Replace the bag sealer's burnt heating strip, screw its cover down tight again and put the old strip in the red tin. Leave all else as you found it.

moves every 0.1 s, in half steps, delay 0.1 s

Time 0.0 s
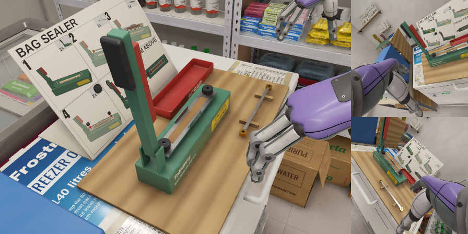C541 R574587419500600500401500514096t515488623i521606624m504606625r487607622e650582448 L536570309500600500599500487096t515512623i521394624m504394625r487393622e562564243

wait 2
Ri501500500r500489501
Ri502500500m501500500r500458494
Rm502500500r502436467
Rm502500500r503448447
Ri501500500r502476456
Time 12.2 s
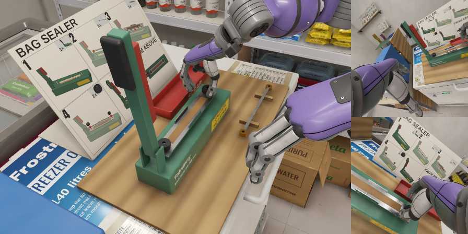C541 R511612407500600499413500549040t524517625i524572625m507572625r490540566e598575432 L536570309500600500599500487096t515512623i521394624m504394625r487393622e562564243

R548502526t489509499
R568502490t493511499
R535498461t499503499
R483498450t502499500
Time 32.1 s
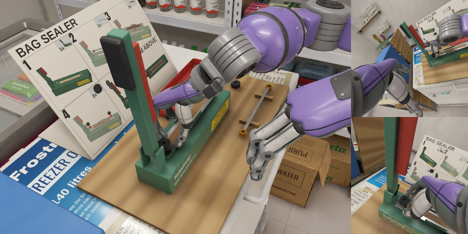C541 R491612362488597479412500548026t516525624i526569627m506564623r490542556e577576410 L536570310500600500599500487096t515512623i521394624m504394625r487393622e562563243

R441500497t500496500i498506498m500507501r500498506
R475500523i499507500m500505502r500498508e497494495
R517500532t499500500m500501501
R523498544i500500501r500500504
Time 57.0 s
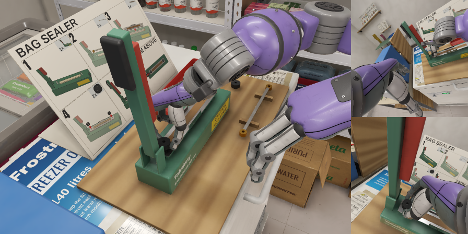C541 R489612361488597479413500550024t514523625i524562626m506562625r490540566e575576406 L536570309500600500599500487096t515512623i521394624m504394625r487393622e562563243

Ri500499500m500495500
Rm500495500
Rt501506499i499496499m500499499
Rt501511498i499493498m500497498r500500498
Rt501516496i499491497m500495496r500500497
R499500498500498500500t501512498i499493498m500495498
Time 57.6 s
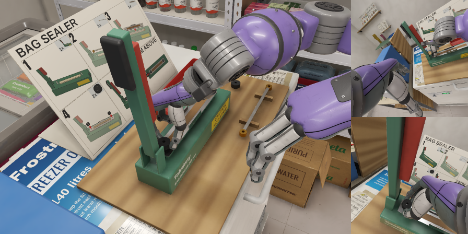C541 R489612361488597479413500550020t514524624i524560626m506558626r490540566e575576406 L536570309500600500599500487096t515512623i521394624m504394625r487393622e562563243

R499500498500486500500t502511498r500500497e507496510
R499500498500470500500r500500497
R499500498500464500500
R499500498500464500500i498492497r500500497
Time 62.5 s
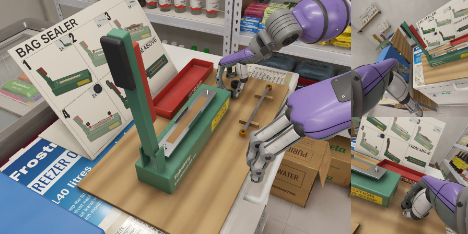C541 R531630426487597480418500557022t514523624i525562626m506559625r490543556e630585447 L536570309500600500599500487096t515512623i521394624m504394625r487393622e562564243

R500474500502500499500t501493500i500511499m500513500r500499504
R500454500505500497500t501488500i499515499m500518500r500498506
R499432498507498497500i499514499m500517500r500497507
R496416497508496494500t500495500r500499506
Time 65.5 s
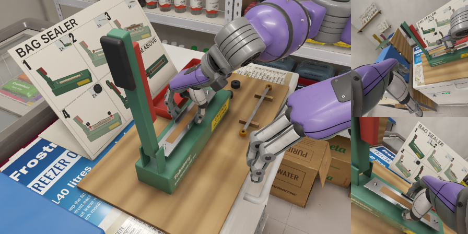C541 R502614383500600500413500550043t515519625i524576625m506577625r490540566e583576417 L536570309500600500599500487096t515512623i521394624m504394625r487393622e562564243

hold
Rt500503500i500497500m500497500
Rt500505500i500495500m500495500
Rt500505500i500495500
Rt500505500i500495500m500495500
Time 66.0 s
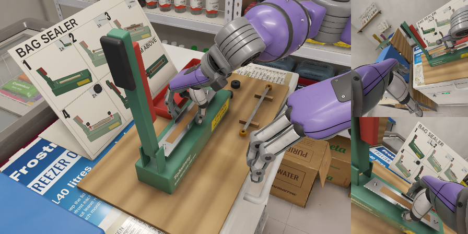C541 R502614383500600500413500550043t515518625i524575625m506576625r490540566e583576417 L536570309500600500599500487096t515512623i521394624m504394625r487393622e562564243

Rt500499500i500495500m500495500
Rt500499500i500498500m500495500
Rt500505499m500499499r500500499
Rt501514497i499497499m500498499r500500497
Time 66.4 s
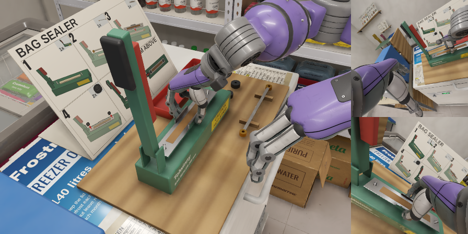C541 R502614383500600500413500550036t515519625i524570626m506570625r490540566e583576417 L536570309500600500599500487096t515512623i521394624m504394625r487393622e562564243

Rt502521496i499493498m500496498
Rt501518496i499492498m500493498r500500497
R500500500i499491498m500492497r500500497
R500498500t501517496
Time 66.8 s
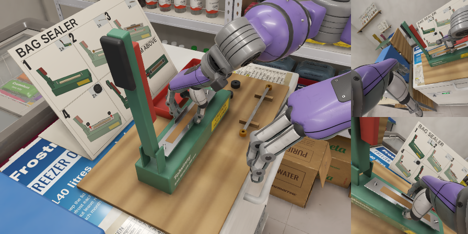C541 R502614383500600500413500550033t515522624i524570625m506571625r490540563e583576417 L536570309500600500599500487096t515512623i521394624m504394625r487393622e562564243

R500494500r500500497
R500490500r500500497
R500488500
R500486500r500501497
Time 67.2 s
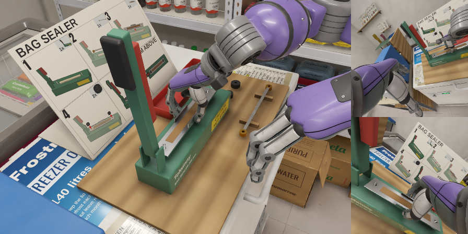C541 R502613383500600500413500550033t515522624i524570625m506570625r490540560e583575417 L536570309500600500599500487096t515512623i521394624m504394625r487393622e562564243

R500482500
R500482500e502484499
R500484500r500501499
R500488500
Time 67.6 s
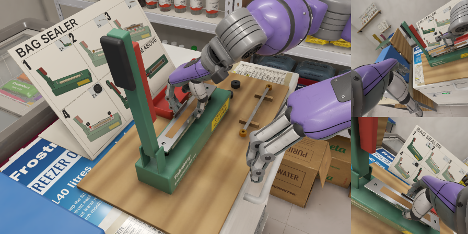C541 R502610383500600500413500550033t515522624i524570625m506570625r490541557e583573417 L536570309500600500599500487096t515512623i521394624m504394625r487393622e562564243

R500492500
hold
R500498500
hold
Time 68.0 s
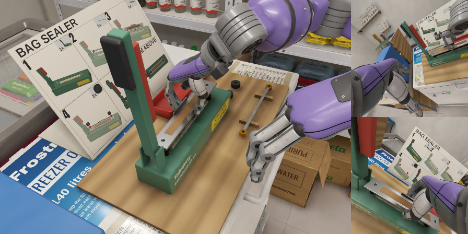C541 R502608383500600500413500550033t515522624i524570625m506570625r490542556e583572417 L536570309500600500599500487096t515512623i521394624m504394625r487393622e562564243

hold
R521496488
R544496472
R559496452500502500500
R559502434
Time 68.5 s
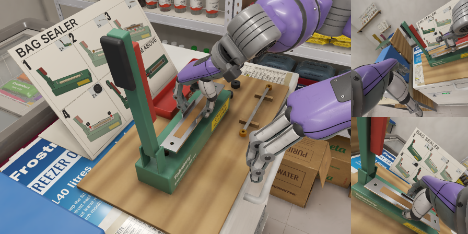C541 R506608380500600500413500550033t515522624i524570625m506570625r490542556e584572418 L536570309500600500599500487096t515512623i521394624m504394625r487393622e562564243

R542514416e476496469
R523530405e466498452
R507554417
R498576435499502498500
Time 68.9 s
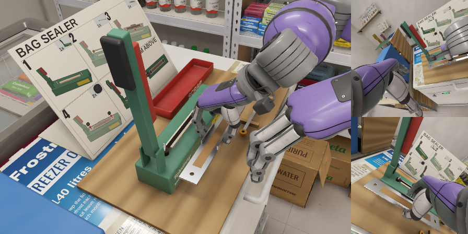C541 R516611363500600500414500551033t515522624i524570625m506570625r490542556e580572413 L536570309500600500599500487096t515512623i521394624m504394625r487393622e562564243

R495580461
R496570478
R499554489
R500532496
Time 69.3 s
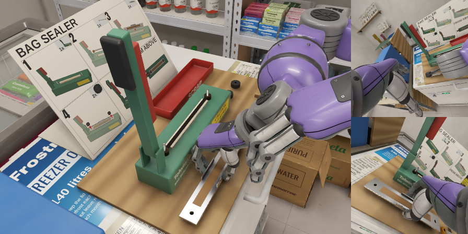C541 R515629353501600500414501552033t515522624i524570625m506570625r490542556e575580406 L536570309500600500599500487096t515512623i521394624m504394625r487393622e562564243

R500516500
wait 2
R500500500t501509498i500495499m500496499
Rt499500500i500499500m500499500
R500498500t500499500i500501500m500501500
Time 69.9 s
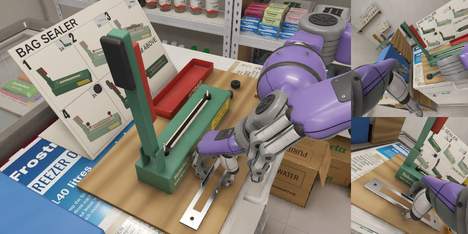C541 R515632353500600500414500552034t515522624i524570625m507570625r490542556e575582406 L536570309500600500599500487096t515512623i521394624m504394625r487393622e562564243

R500496500t500499500i500502500m500502500
R500494500t500499500i500503500m500503500
R500490500t500498500i500503500m500503500e500488500
R500476500t500497500i500503500m500503500e500482500
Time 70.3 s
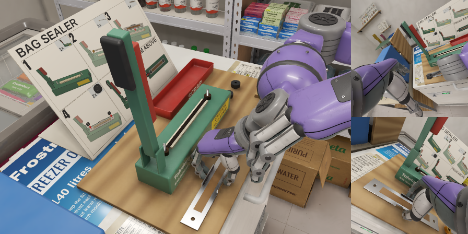C541 R515631352500600500414501552038t514519624i524572625m507573625r490542556e575582406 L536570309500600500599500487096t515512623i521394624m504394625r487393622e562564243

R500456500499498503500t500498500i500503500r500499502e504474505
R500436500497498504500r500499505
R498422501495498503500m500501500r500498506
R489420505495496503500t501500500r500499506
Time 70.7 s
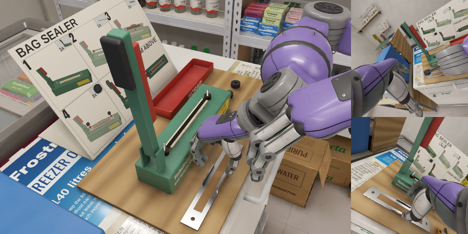C541 R515620352499600498414500551043t514517624i524576625m507575625r490541559e575577406 L536570309500600500599500487096t515512623i521394624m504394625r487393622e562563243

R475420512495496503500r500499505
R449450522496496502500
R425484529496496502500r500500502e495494489
R419500530497498504500e492500484
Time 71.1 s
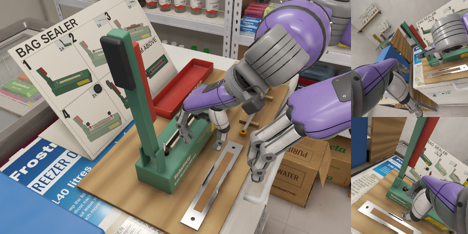C541 R509606355497600495412500548044t515517624i524576625m507576625r490540565e576571406 L536570309500600500599500487096t515512623i521394624m504394625r487393622e562563243

R423502530497498504500e487506477
R440504524e491504480
R459504515499500503500
R476502509
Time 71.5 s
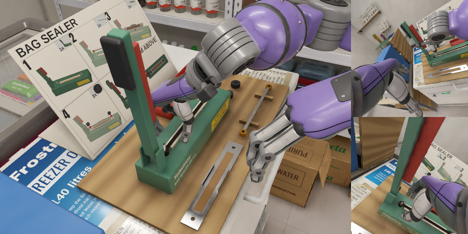C541 R492606362497600493412501547044t515517624i524576625m507576625r490540566e574571402 L536570309500600500599500487096t515512623i521394624m504394625r487393622e562564243

hold
R498502501
hold
R500500500
